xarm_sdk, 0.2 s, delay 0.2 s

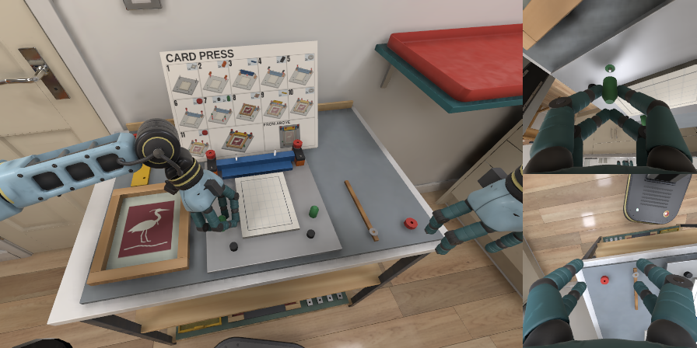R 336 -325 152, 0 0 -100, -13 99 0, 70, tips 19 -43 131, 19 43 131, -19 43 131, -19 -43 131. L 371 102 78, -12 -44 -89, 97 -25 0, 13, tips 18 14 130, 19 -15 130, -19 -5 127, -19 5 127. Base. Head 5 50. Camera 129 6 534, 64 6 -77, 9 -100 0
right.set_servo_cartesian([335.8, -324.7, 152.4, 179.7, -0.2, -172.7])
right.set_gripper_position(534)
right.move_thumb(18.6, -43.0, 131.3)
right.move_index(18.6, 43.3, 131.0)
right.move_middle(-18.6, 43.3, 131.0)
right.move_ring(-18.6, -43.3, 131.0)
left.set_servo_cartesian([371.2, 102.1, 78.1, -180.0, 26.9, 75.2])
left.set_gripper_position(98)
left.move_thumb(18.4, 14.3, 129.9)
left.move_index(18.6, -14.7, 130.4)
left.move_middle(-18.6, -5.2, 126.9)
left.move_ring(-18.6, 5.1, 126.8)
base.move(0.0, 0.0, 0.0)
head.move(5.2, 49.9)

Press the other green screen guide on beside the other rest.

right.set_servo_cartesian([335.7, -324.7, 152.4, 179.7, -0.2, -172.7])
right.set_gripper_position(532)
right.move_thumb(18.6, -43.2, 131.3)
right.move_index(18.6, 42.9, 130.7)
right.move_middle(-18.6, 42.9, 130.7)
right.move_ring(-18.6, -42.8, 130.7)
left.set_servo_cartesian([371.3, 101.6, 71.1, -180.0, 26.8, 75.0])
left.set_gripper_position(0)
left.move_thumb(18.4, -4.4, 121.2)
left.move_index(18.6, 15.3, 114.3)
left.move_middle(-18.6, 13.7, 115.6)
left.move_ring(-18.6, -13.8, 115.5)
base.move(0.0, -0.1, 0.0)
